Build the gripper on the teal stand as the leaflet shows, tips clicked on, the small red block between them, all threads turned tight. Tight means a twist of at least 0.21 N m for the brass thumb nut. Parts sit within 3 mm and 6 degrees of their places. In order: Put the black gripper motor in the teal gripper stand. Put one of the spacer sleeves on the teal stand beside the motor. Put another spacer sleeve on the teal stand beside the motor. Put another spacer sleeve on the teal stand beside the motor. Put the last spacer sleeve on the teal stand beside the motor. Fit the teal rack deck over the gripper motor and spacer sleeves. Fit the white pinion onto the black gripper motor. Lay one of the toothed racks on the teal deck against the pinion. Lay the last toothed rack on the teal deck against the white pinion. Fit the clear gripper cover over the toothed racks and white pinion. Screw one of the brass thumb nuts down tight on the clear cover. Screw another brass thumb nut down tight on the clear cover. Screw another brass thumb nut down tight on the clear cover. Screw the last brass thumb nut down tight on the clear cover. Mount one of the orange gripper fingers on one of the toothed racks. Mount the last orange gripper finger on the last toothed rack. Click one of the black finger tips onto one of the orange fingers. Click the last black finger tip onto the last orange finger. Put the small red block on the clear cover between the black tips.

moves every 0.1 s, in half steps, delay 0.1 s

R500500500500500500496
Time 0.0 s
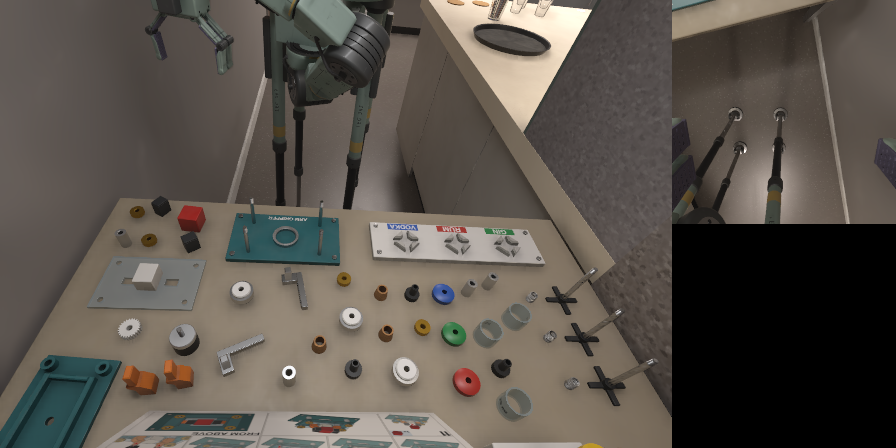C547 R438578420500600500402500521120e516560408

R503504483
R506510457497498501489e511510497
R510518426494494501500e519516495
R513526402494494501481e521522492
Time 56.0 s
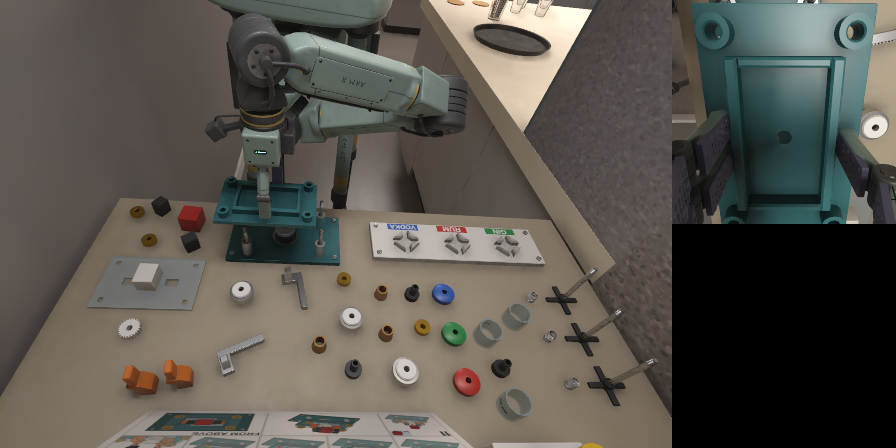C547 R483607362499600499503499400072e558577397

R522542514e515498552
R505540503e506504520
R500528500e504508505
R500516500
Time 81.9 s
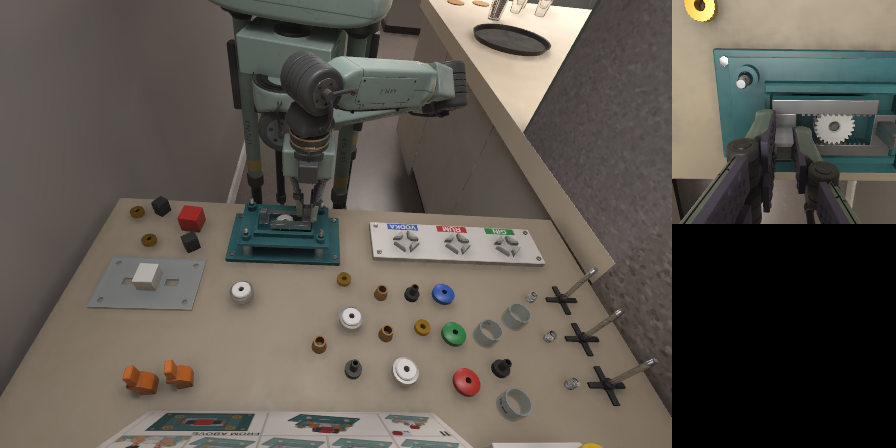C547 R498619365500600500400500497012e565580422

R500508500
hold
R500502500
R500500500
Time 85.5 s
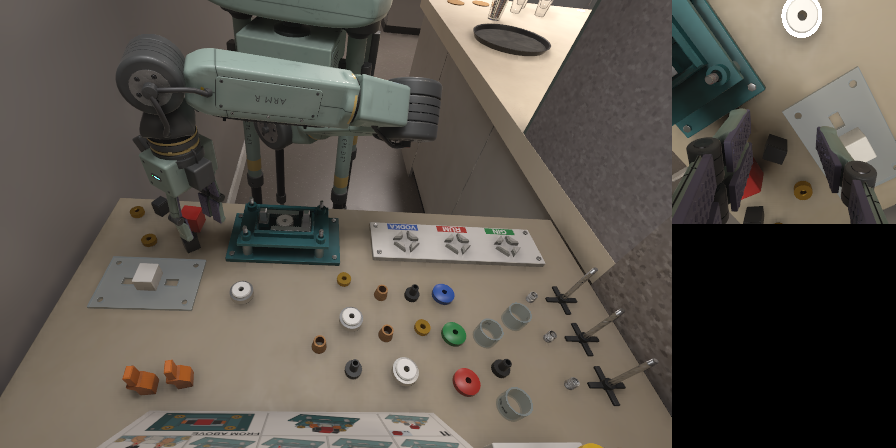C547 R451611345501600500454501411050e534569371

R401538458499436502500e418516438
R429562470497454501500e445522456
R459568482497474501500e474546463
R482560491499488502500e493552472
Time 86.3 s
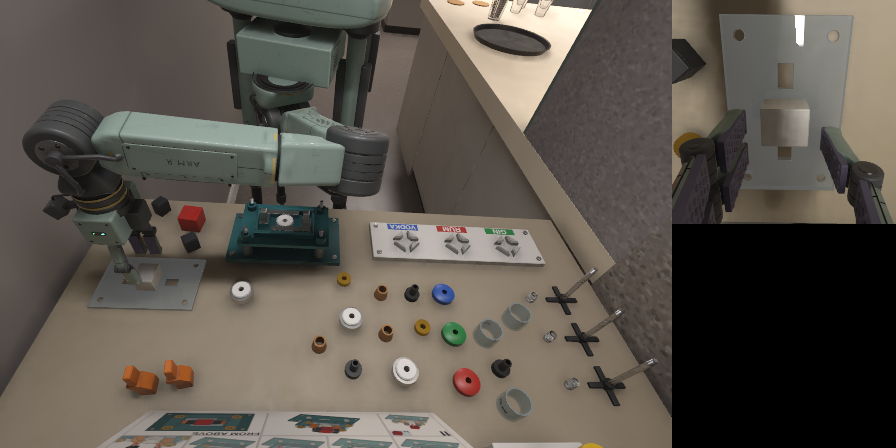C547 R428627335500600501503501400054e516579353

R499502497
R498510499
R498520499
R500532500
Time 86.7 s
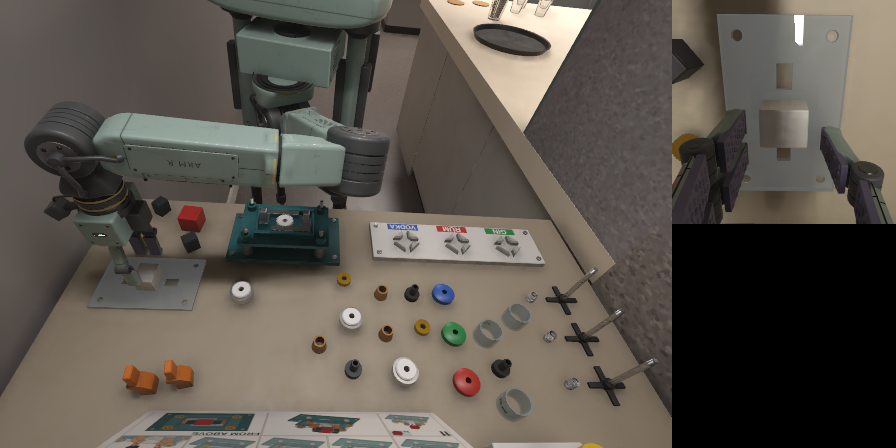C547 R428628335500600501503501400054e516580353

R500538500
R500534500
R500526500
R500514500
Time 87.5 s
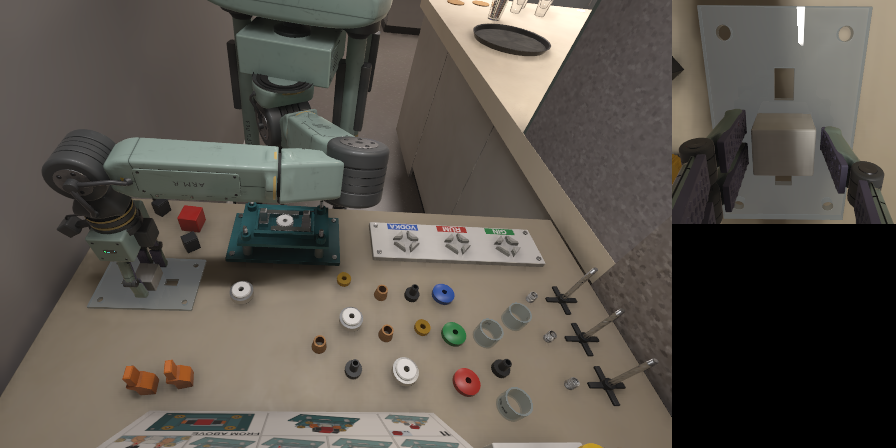C547 R428637335500600501503501400054e516584352

hold
hold
hold
hold
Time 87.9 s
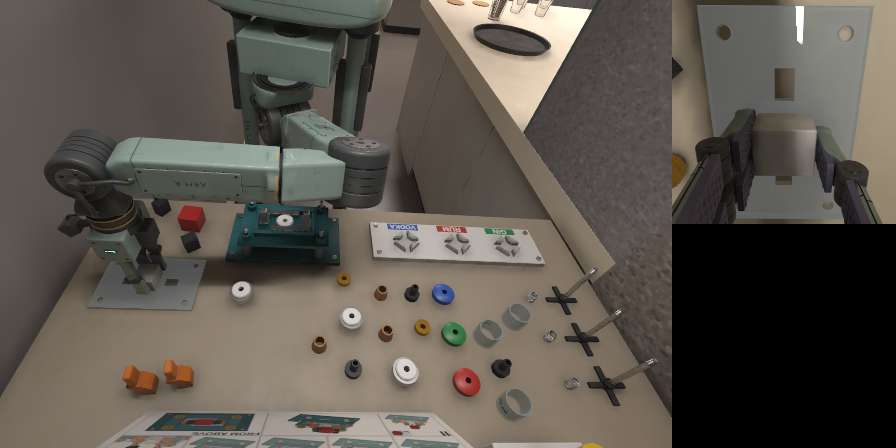C547 R428637335499600500503500400040e517584352

hold
hold
R500480500
R503458502
R518428509
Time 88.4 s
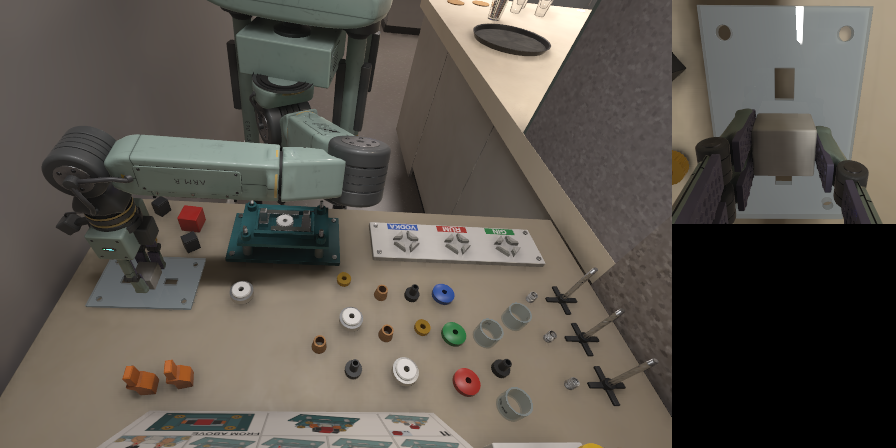C547 R428635335499600500503500400040e517583352

R537408516
R561408526
R581416536
R594426542
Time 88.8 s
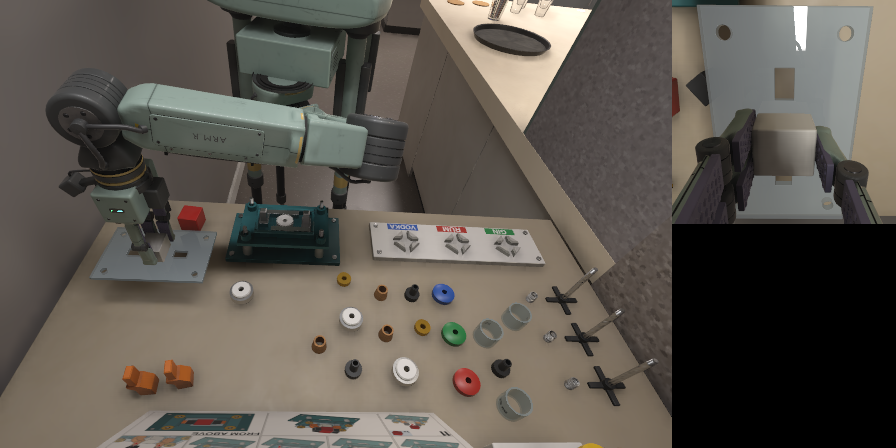C547 R438617339499600500503500400040e523576358

R599428542
R592434541
R583446537
R555482525
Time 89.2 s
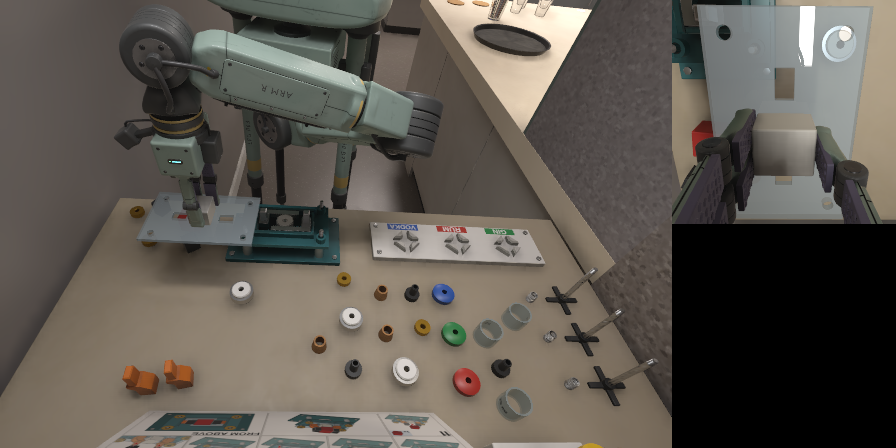C547 R458602348499600499503499400040e538574371

R524516510
R506524501
hold
hold
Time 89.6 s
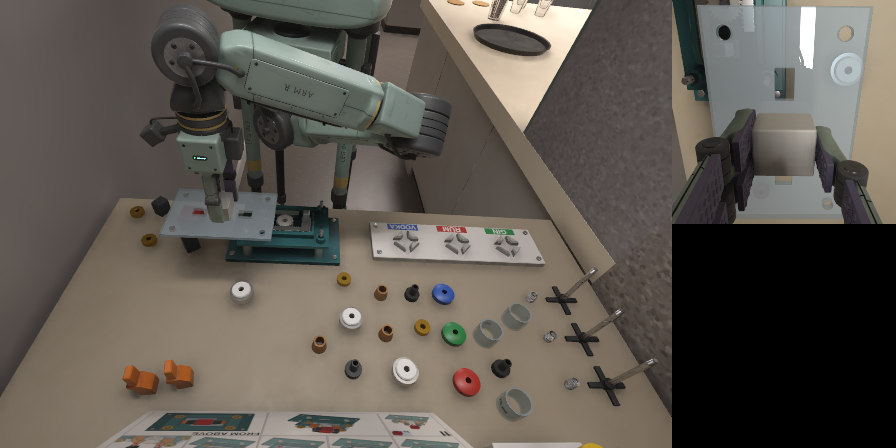C547 R463604350500600500503500400040e543576375

hold
R515498509
R532498520e529498537
R553498533e546494563
R566498541e553502575
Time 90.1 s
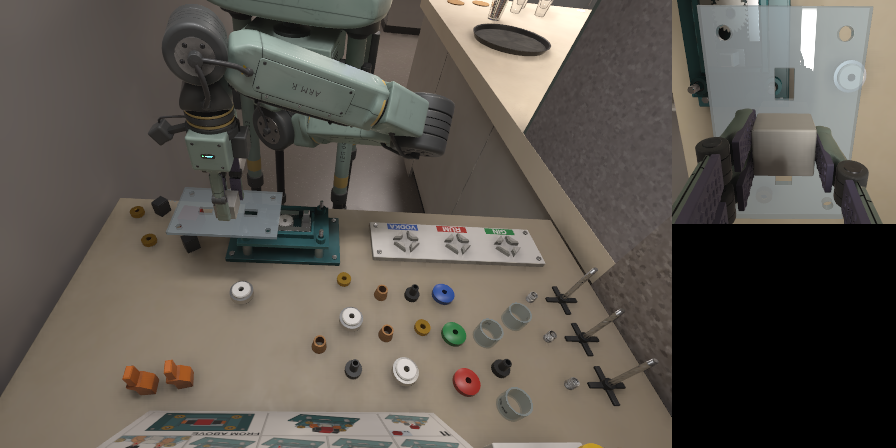C547 R466604352499600500503500400040e546576379

R576500544e555500593
R574502543e550492606
R561514538e538496594
R548528529e532516567
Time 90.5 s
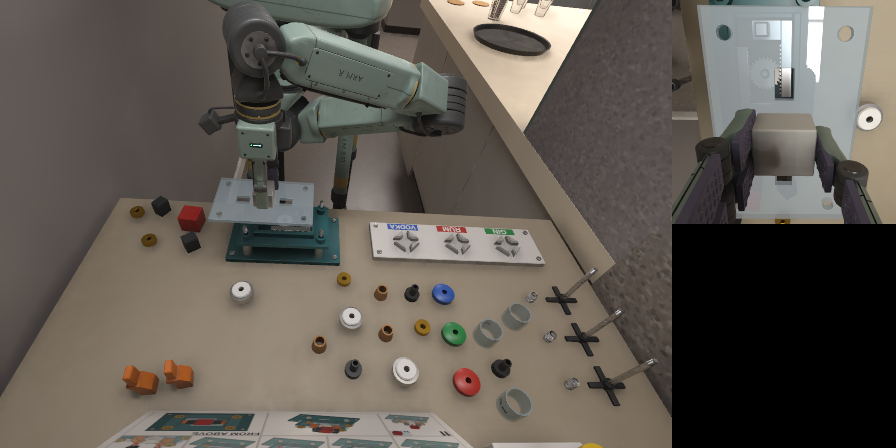C547 R481604361499600500503500400040e557576398

R526538516e522526533
R509540505e513524510
R500530500e506514501
R500520500e503506502
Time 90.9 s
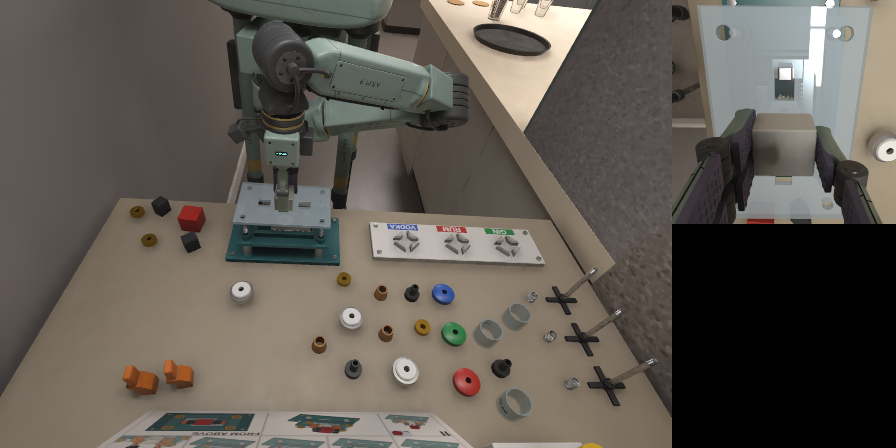C547 R487611365499600500503500400040e562580407

R500512500e502498508
R500510500e501490514
R500510500e500486519
R500510500e499486516
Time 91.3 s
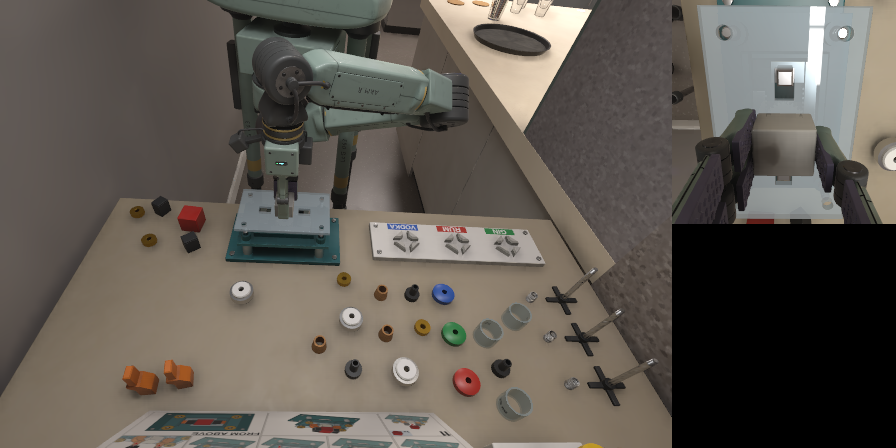C547 R487615365500600500503500400040e563580409

Re500490512
hold
R500500500
hold
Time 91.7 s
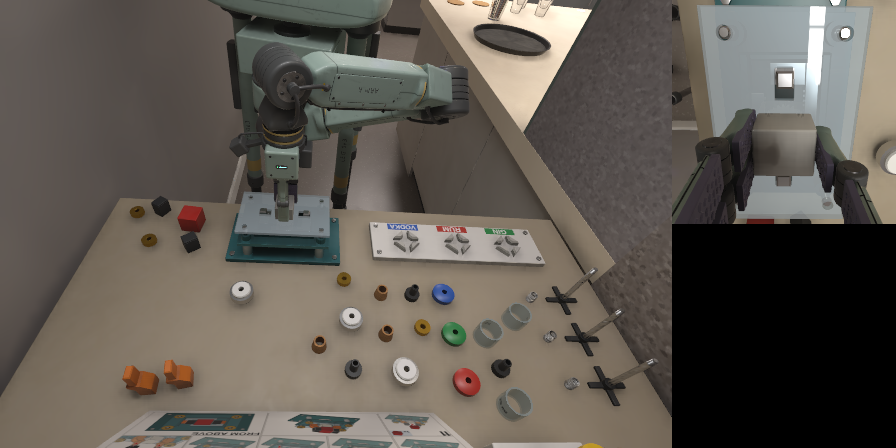C547 R487617365499600500503500400040e562578411

hold
R500508500
R500516500
R500516500
R500512500
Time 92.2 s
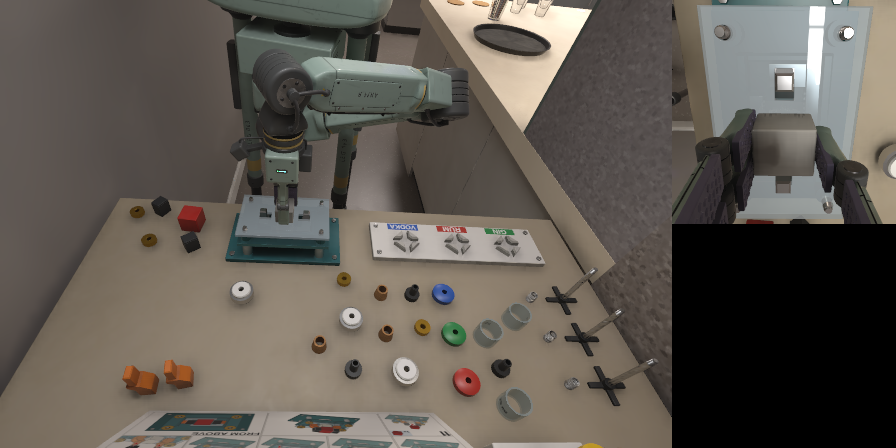C547 R487619365500600500503500400040e563579411

hold
hold
hold
R500500500500500500510
R500500500500500500509
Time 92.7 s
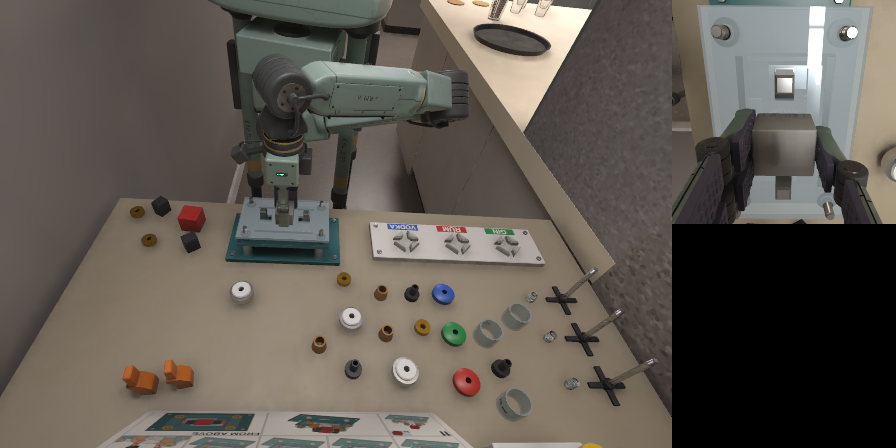C547 R487620365500600500503500400040e563579411

hold
hold
R500490500
R500470500
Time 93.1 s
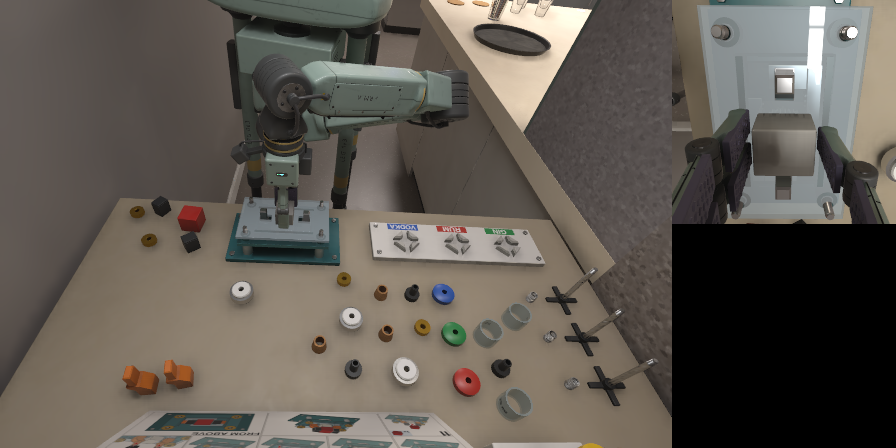C547 R487620365500600500503500400049e563579411

R509444494500492500500
R524422484500478500500
R546434467500458500500
R571472450500436500500e500486531
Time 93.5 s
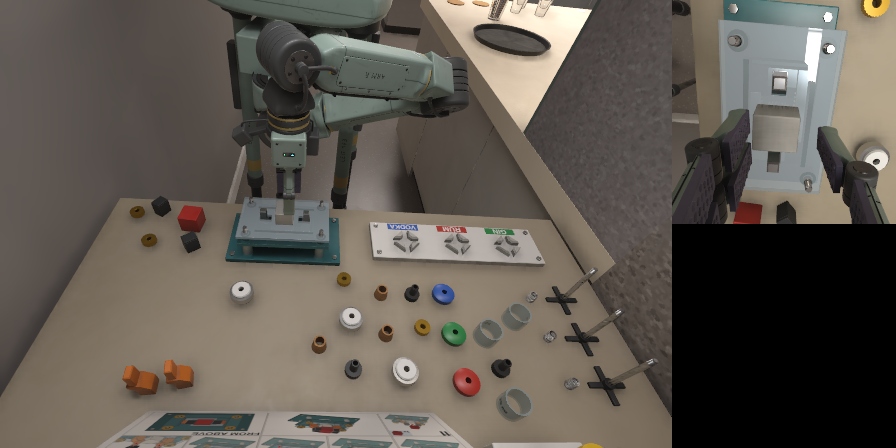C547 R491607363499600500514500401049e561575412

R586506440500424500497e507504528
R588518437500420500500e506508520
R588522437499420497496e502500515
R589524435499418497500e503502507
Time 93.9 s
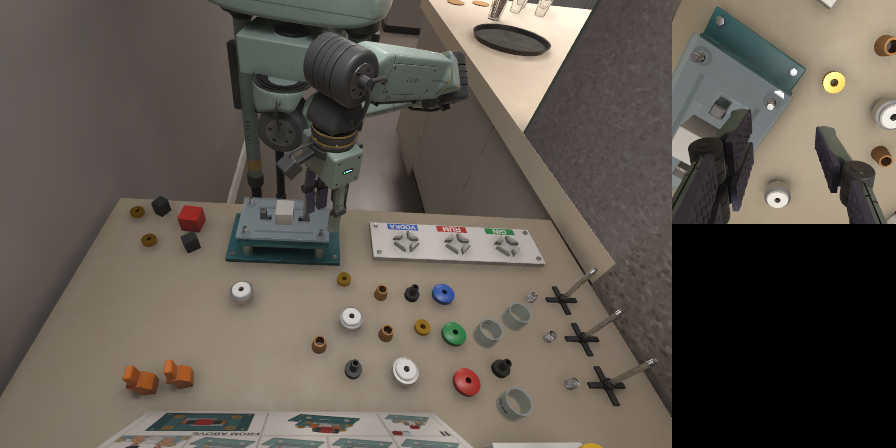C547 R508607350499600501563501423045e562574418

R591524436499416497500e502502501
R589524435498418499500e502508489
R588522437498420499500e499506486
R589524435499418497500
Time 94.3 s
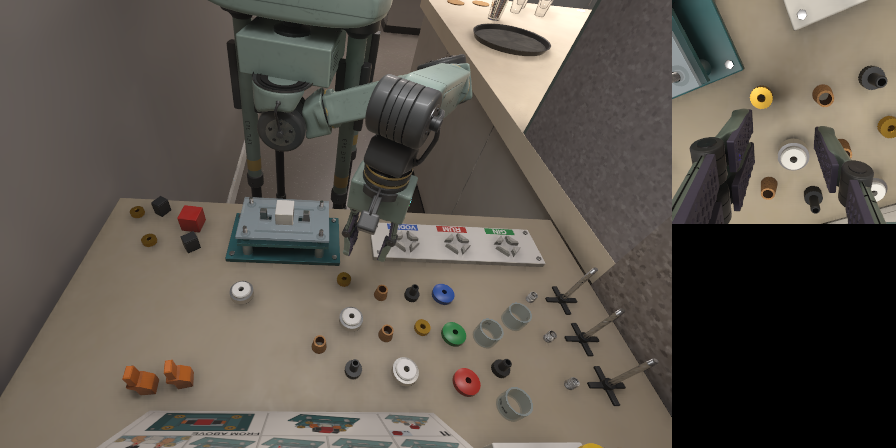C547 R527612337499600500596501473045e562575417

R588524437499420497496e495502474
R589526435499418497500e501522463
R580542443499428497500e506534464
R563568454499442497500
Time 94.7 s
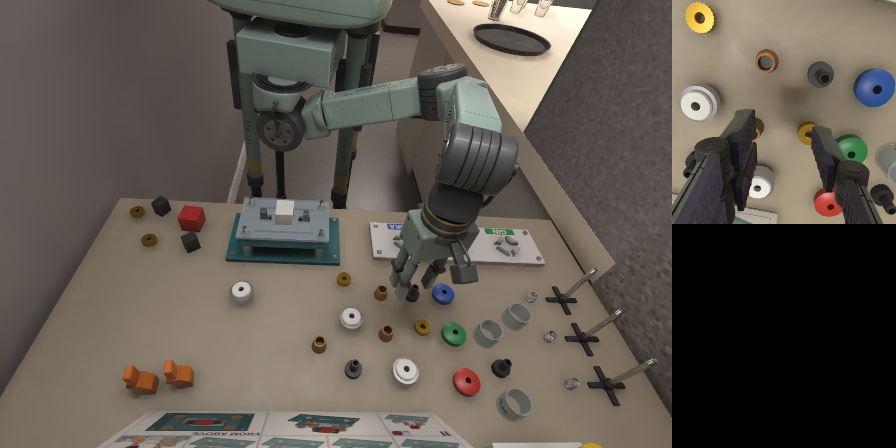C547 R544616325499600501597501525041e562576411

R541576469497462498500
R518566485497482498500
R503542495
R500520500
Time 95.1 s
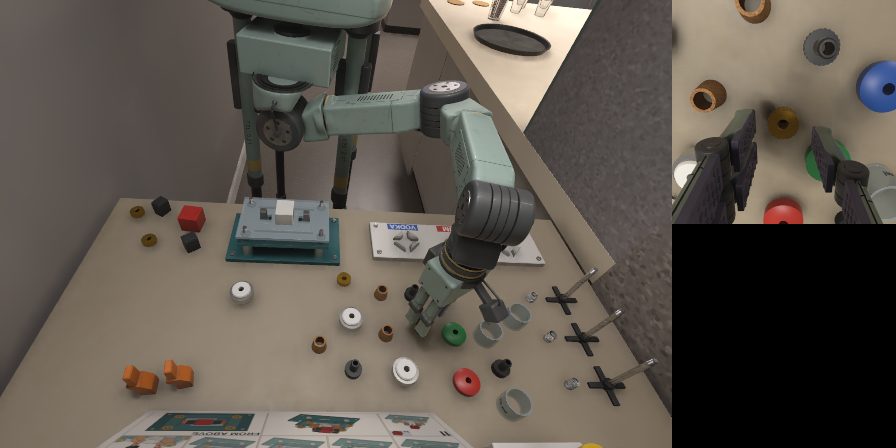C547 R554631318500600500585500552041e563583407

hold
R500500500
hold
R498506499
R499520497
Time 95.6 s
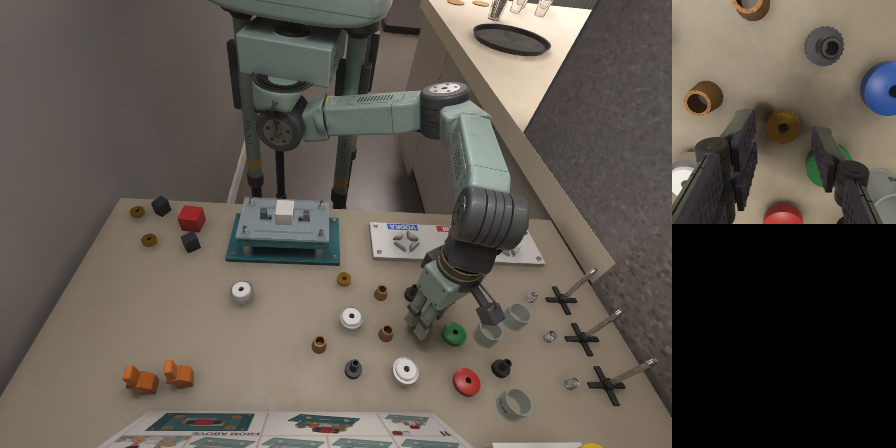C547 R554633318500600500585500552041e564584407

R501530498
R501532498
R500524500
hold
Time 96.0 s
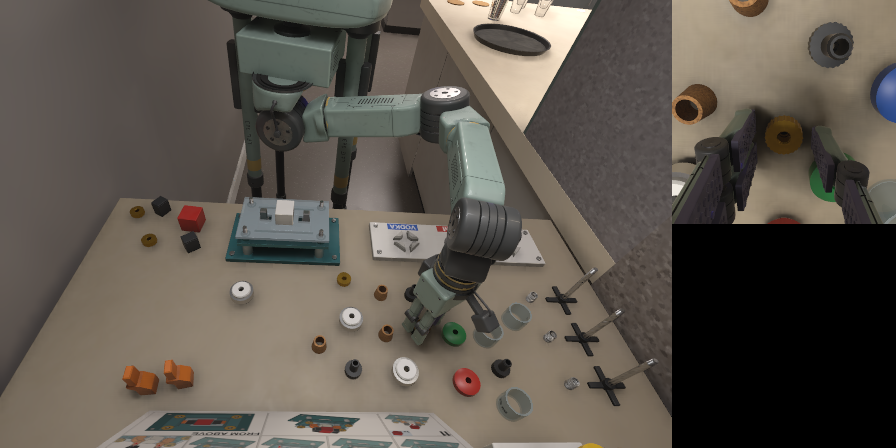C547 R554638318500600500585500552041e565587407

hold
hold
R500500500500500500482
hold
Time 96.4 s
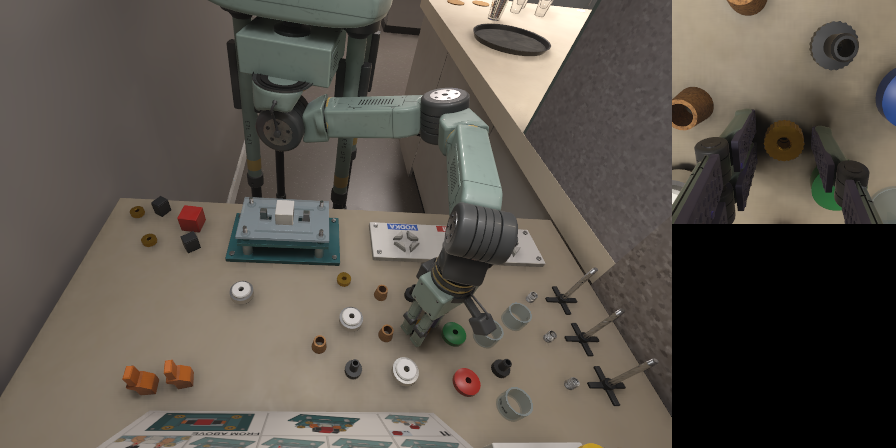C547 R554639318500600500585500552041e565587407

hold
hold
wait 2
R500500500500500500494
hold
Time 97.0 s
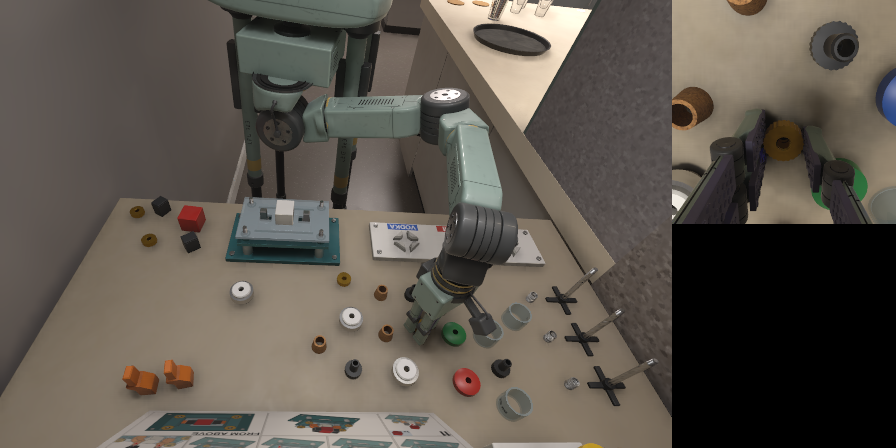C547 R554639318500600500585500552027e565587407

hold
hold
hold
R500482500
R498462503500498500500
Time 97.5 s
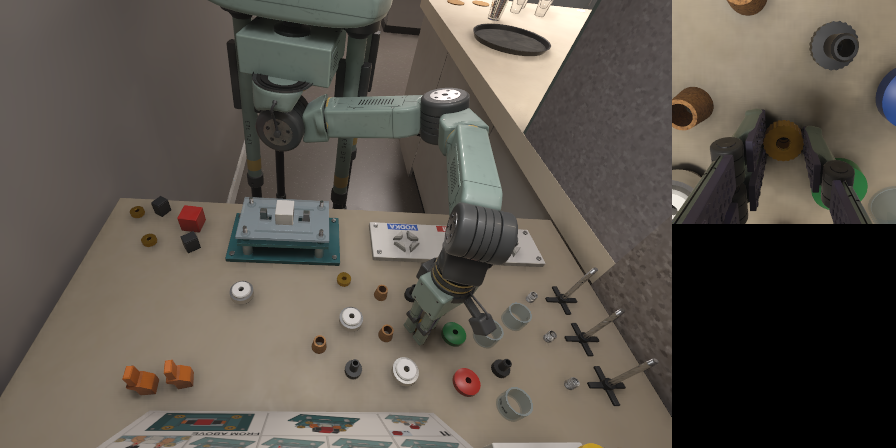C547 R554639318500600500585500552027e565587407

R487436513500488500500
R477420526500476500500
R460420546500458500500
R444432564502442501500e495464546
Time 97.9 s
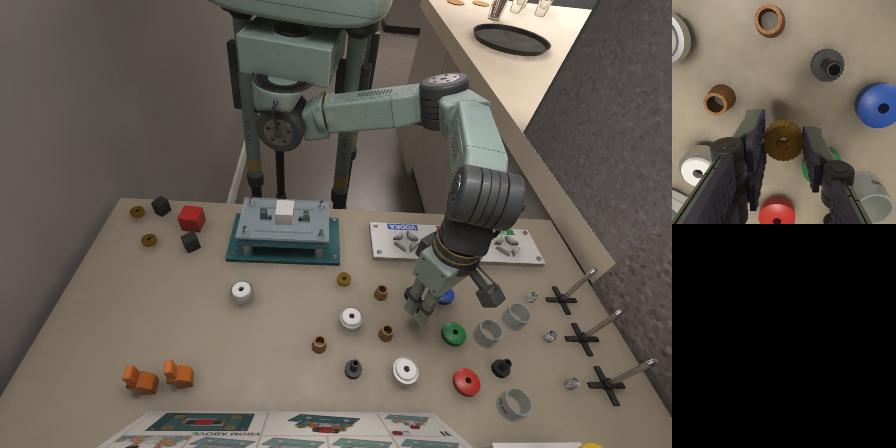C547 R550625322500600499578500562027e563581410

R434438577502432501500e499476551
R433442578503430502500e503492544
R432444580502426501500e504496540
R432446580502426501500e503500533
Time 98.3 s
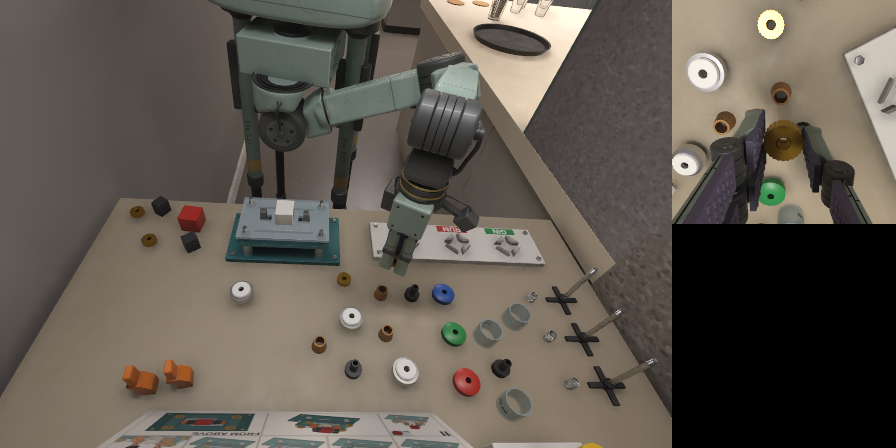C547 R536612338501600499539501592027e563575420

R432446580502428504500e500496531
R433454578502428504500e501500524
R442490568502438501500e502502527
R457530551502454501500
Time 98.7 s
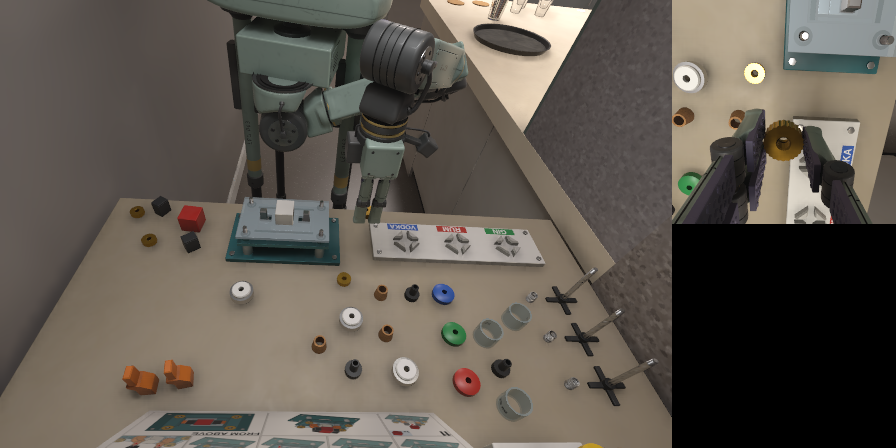C547 R522602354501600499488501599027e563574427

R476546527503474502500
R492540509
R498524499
hold
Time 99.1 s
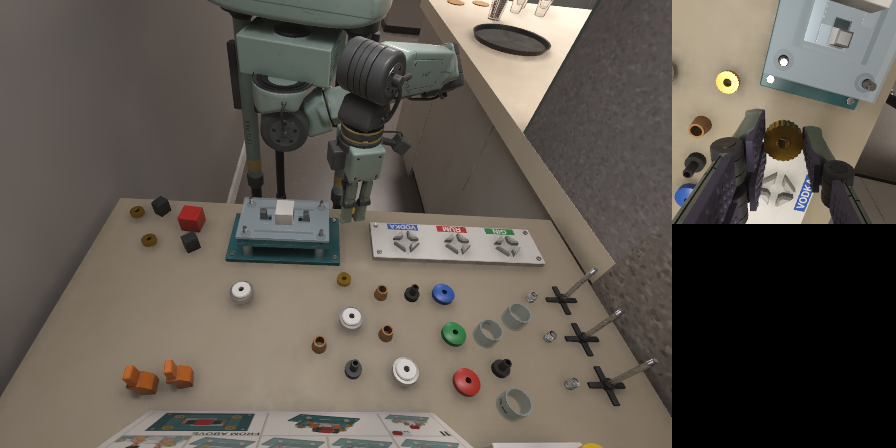C547 R518610359500600501472500596027e563575432

R500500500
hold
R498500499
R486500496
R468500492e499494476
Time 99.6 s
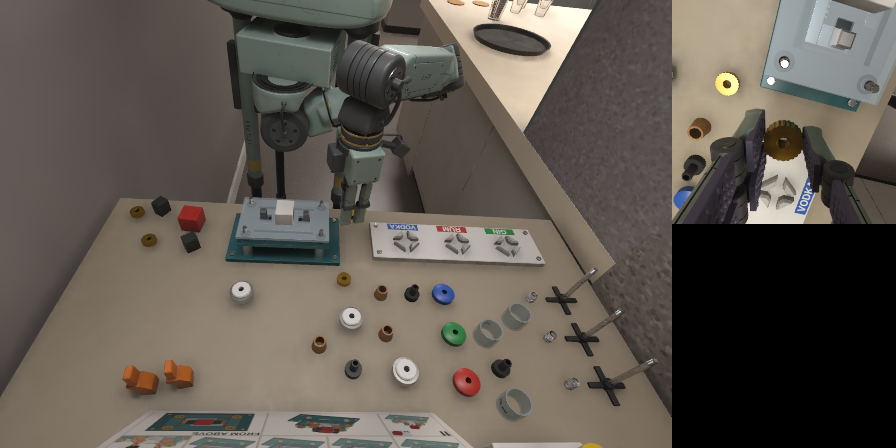C547 R517611359500600500472500596027e564575432

R448502485e498496454
R441506482e494492449
R458522488499500502500
R482536496
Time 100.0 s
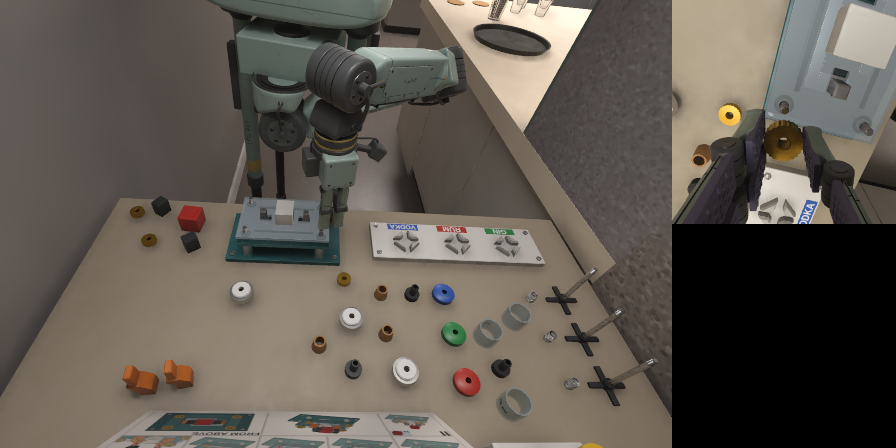C547 R507612356501600500472500596027e562574424

R497534501
R502524501
R500516500
R500514500
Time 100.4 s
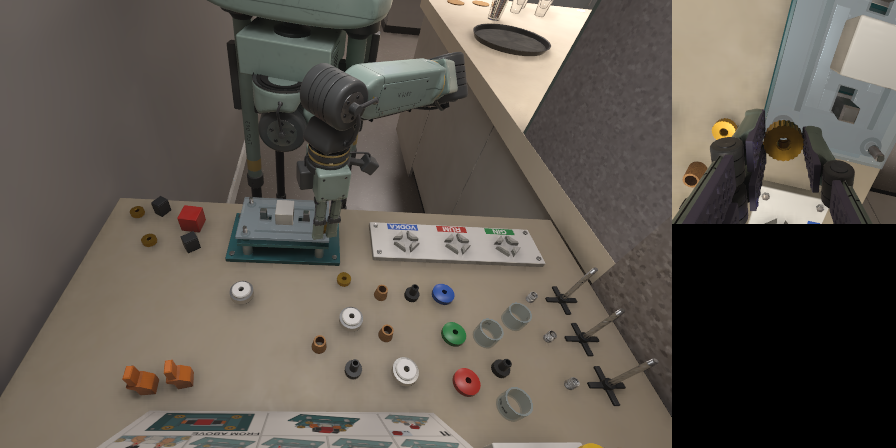C547 R506618356500600500472500596027e563576423

R500508500
hold
hold
R500502500500528500500
R500502500500560500500
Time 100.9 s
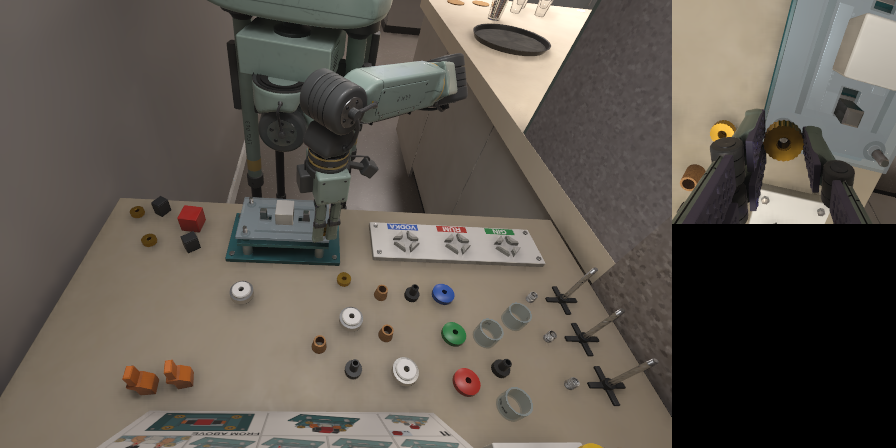C547 R506620356500600500472500596027e564576423

R500504500500586500500e509530482
R500504500500604500500e502510492
R500504500500612500500e502506497
R500504500500614500500e502506497
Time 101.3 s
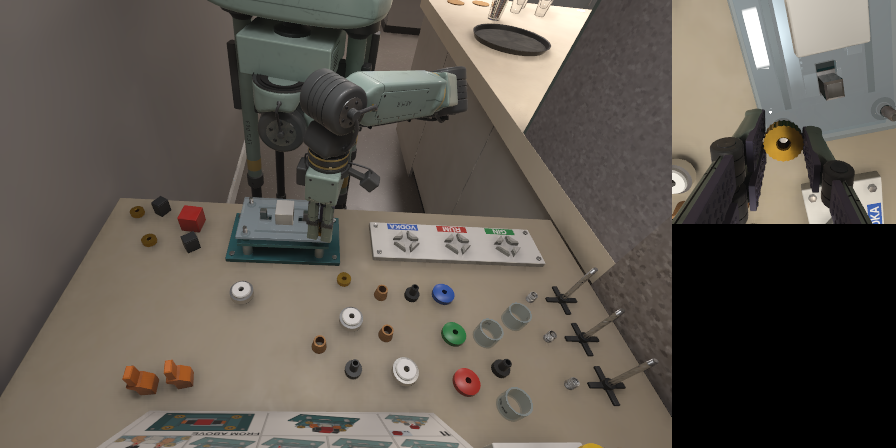C547 R506620356500600500530500596027e565581420

R500504500500614500500e500502500
R500504500500618500500e498496503
R500504500500616500500e500502500
R500504500500618500500e502508497
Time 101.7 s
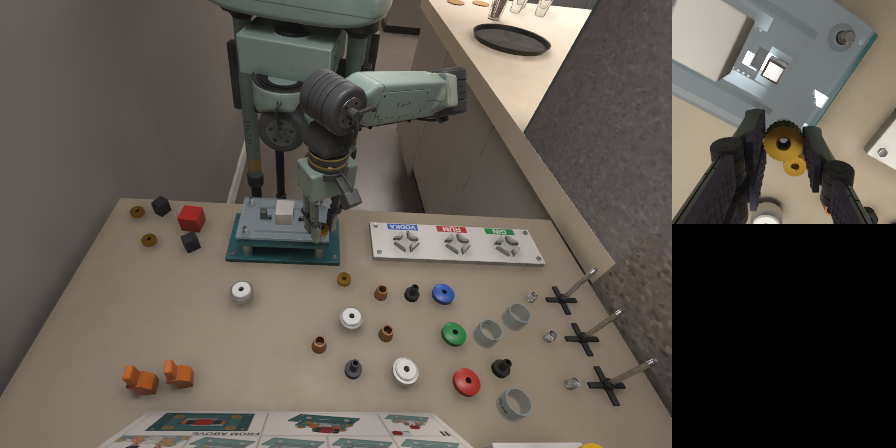C547 R506620356500600500591500543027e565581420

R500504500500616500500e499502497
R500504500500618500500e498494503
R500504500500616500500e500502500
R500504500500614500500e500506496
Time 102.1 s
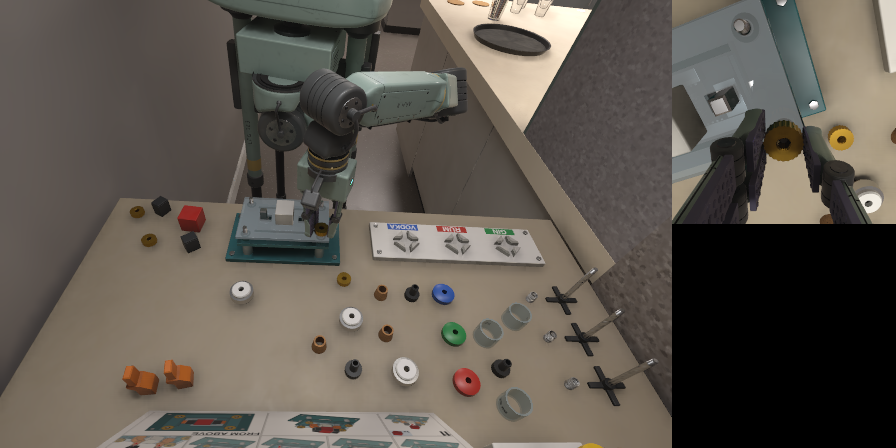C547 R506620356500600500591500459027e565581420

R500504500500616500500e499502497
R498504499500616500500e497494501
R498504499500618500500e499502497
R500504500500616500500e500506496
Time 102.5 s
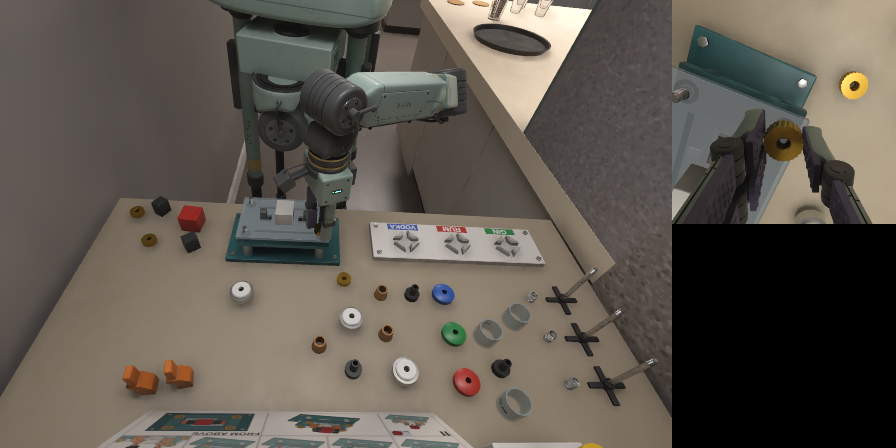C547 R506620356500600500530500405027e565581420

R500504500500618500500e499502497
R500502500500616500500e498494503
R500502500500614500500e499502497
R500504500500614500500e501504498
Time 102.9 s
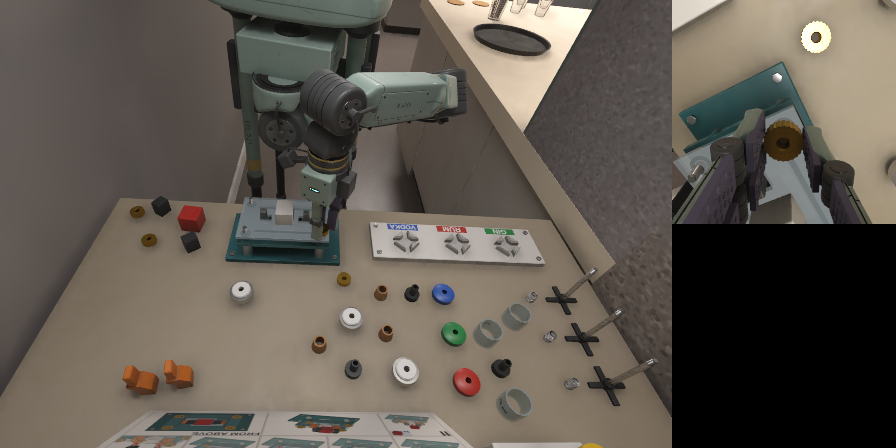C547 R506620356500600500449500414027e565582420

R500502500500614500500e497494501
R500504500500616500500e498494503
R500504500500614500500e503512495
R500504500500610500500e507530481
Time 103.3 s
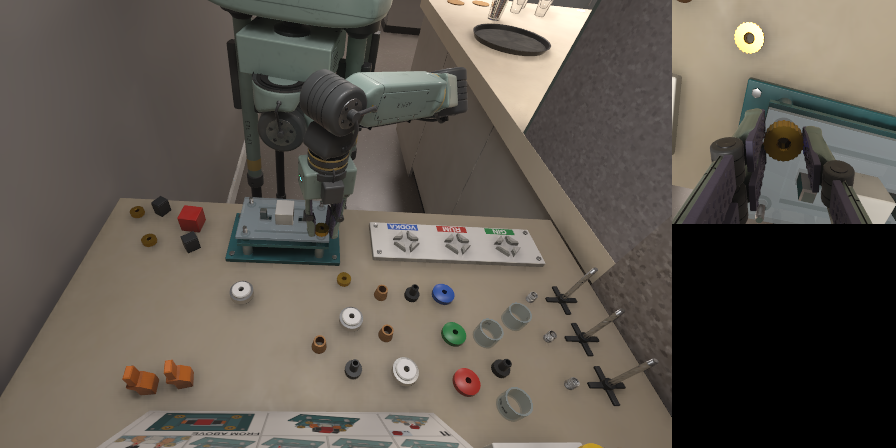C547 R506620356500600500402500483027e565581420

R500502500500596500500e505518489
R500504500500574500510e503512495
R500504500500542500508
R500502500500516500500
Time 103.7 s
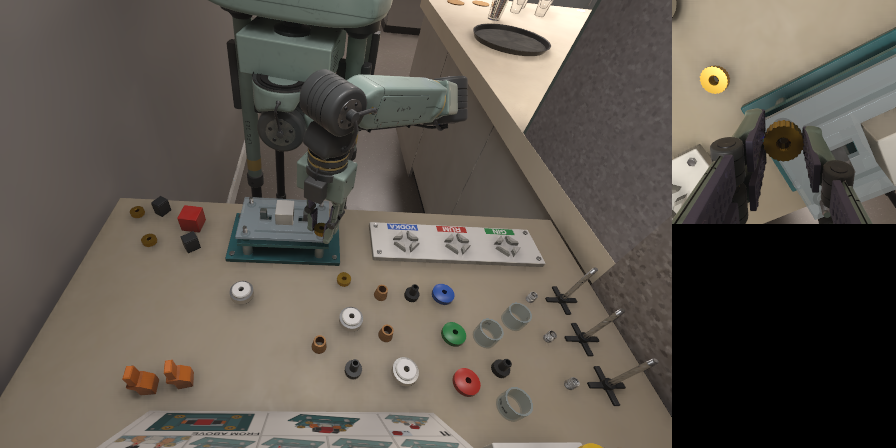C547 R506620356500600500413500549027e566585417

hold
R500500500500496500500
R500500500500472500500
R500500500500444500500e492466521
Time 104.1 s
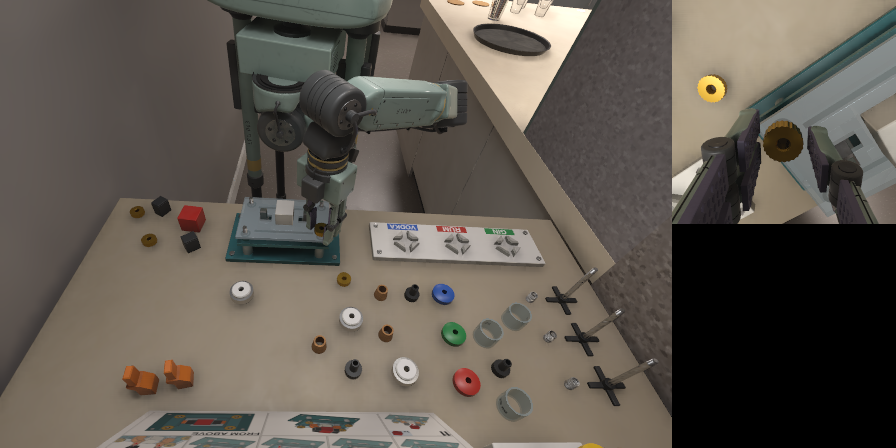C547 R506620356500600500416500554035e566586417

R500500500500416500500
R500500500500398500500e482440536
R500500500500390500500e487460525
R500498500500390500500e495486509
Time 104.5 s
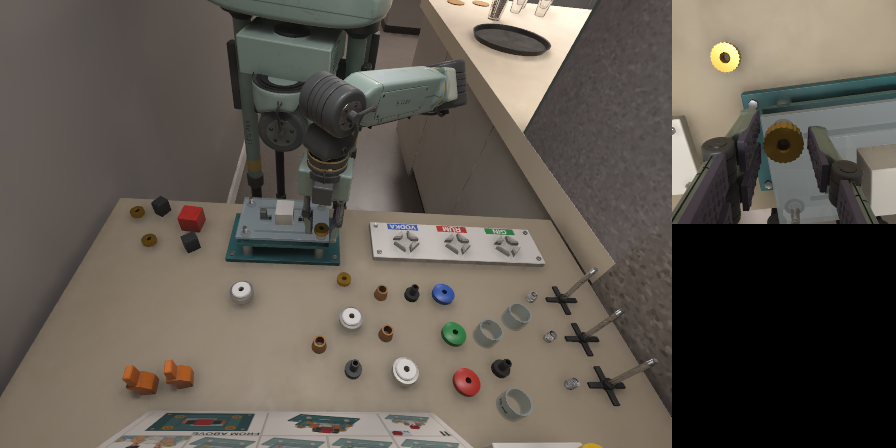C547 R506620356500600500400500501035e564577422

R501500498500390500500e499500502
R501500498500390500500e499498502
R500500500500390500500e502502501
R500498500498388499500e503504499
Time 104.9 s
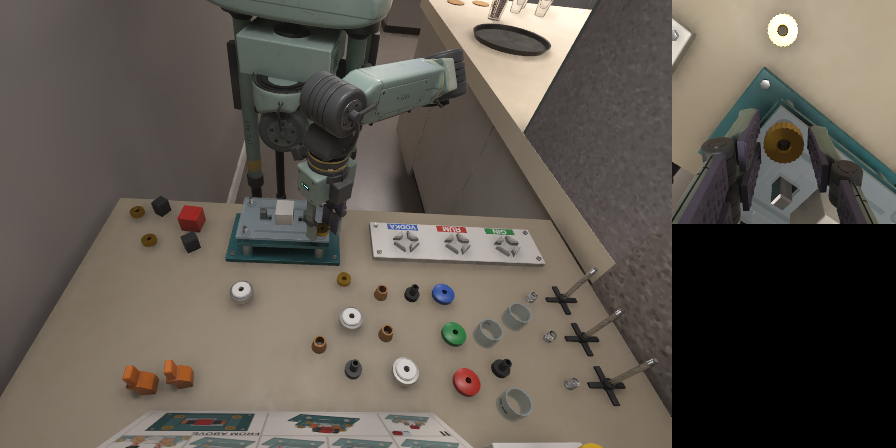C547 R506620356500600500431500428035e563574424

R500500500498388499500e500500500
R500500500500390500500e499496502
R500500500500388500500e501502498
R500500500500388500500e501504498
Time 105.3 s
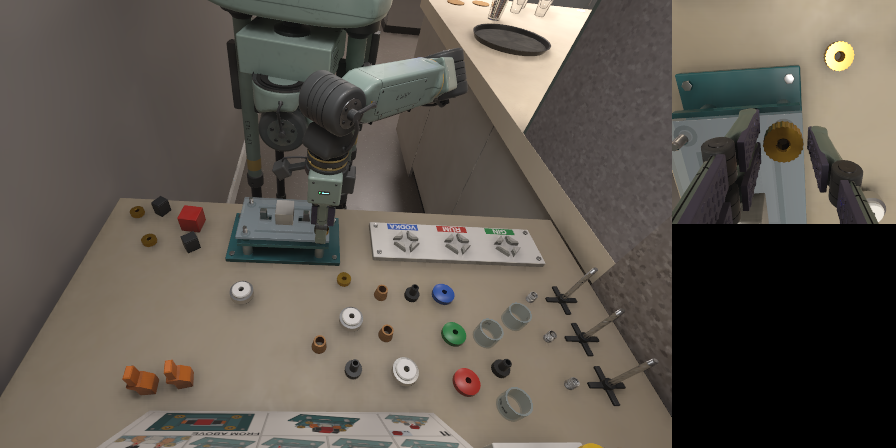C547 R506620356500600500505500400035e563574424

R500500500500388500500e503510495
R500500500500390500500e502506497
R500500500500390500500e500500500
R500500500500388500500e502502501
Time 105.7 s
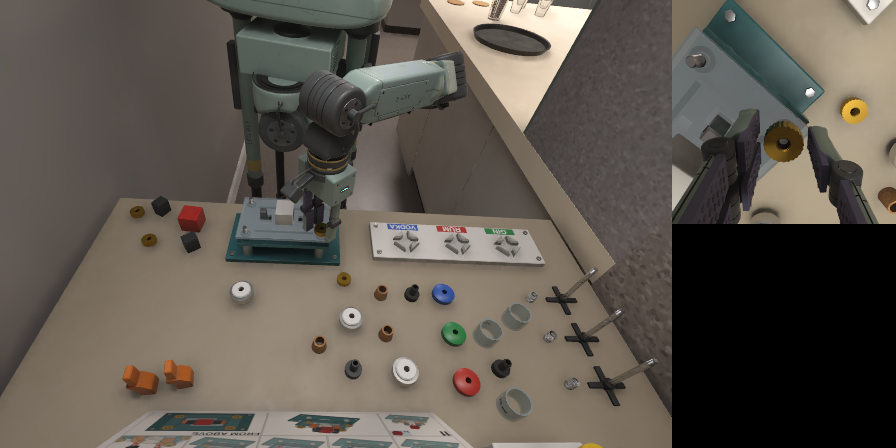C547 R506620356500600500577500436035e563575423

R500500500500388500500e503504499
R500500500500388500500e500498500
R500500500500388500500e499496502
R500500500500388500500e500502500
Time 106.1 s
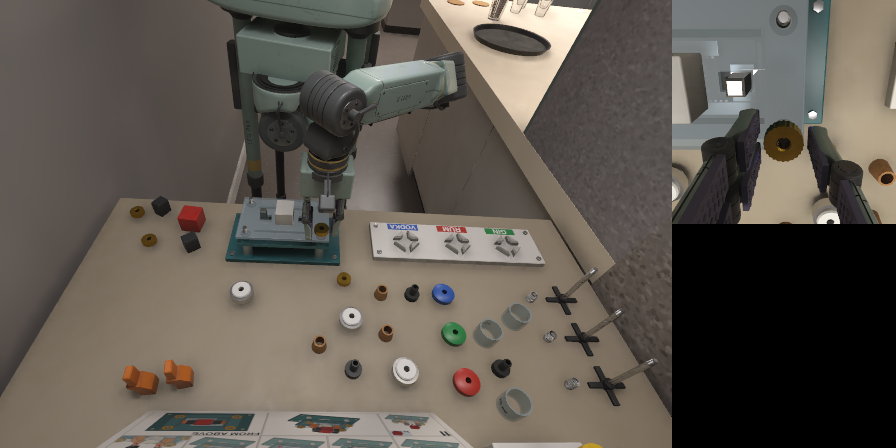C547 R506620356500600500599500512035e563575423

R500500500500388500500e501504498
R500500500500386500500e500500500
R500500500500388500500e499496502
R500500500500388500500e500500500
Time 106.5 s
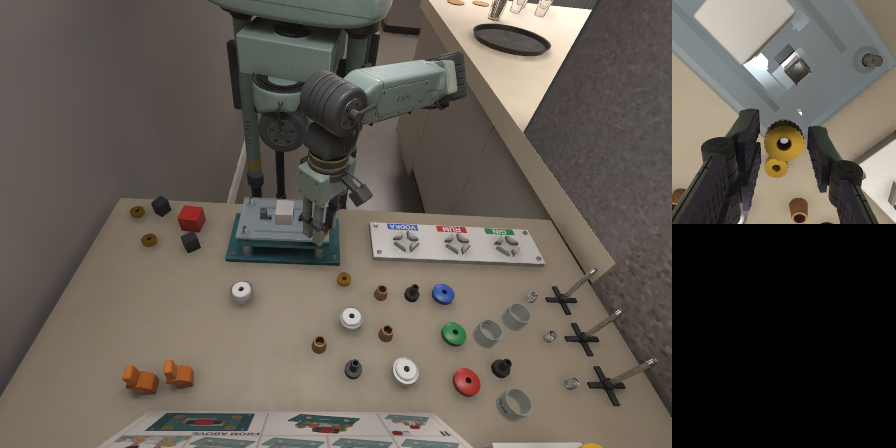C547 R506620356500600500559500581035e563575423

R500500500500390500500e501504498
R500500500500390500487e499498502
R500500500500406500500e495490504
R500500500500430500500e496492502
